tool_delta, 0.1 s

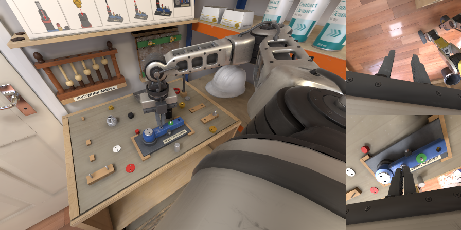R -45 369 349, 0 100 0, 95 0 30, 5. L -407 233 -138, 0 100 0, 100 0 6, 35. Base. Head -49 44. Camera 472, 0 69 72, 100 0 0

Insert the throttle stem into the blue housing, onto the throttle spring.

R500500506500500500495 L500500500 B500500500
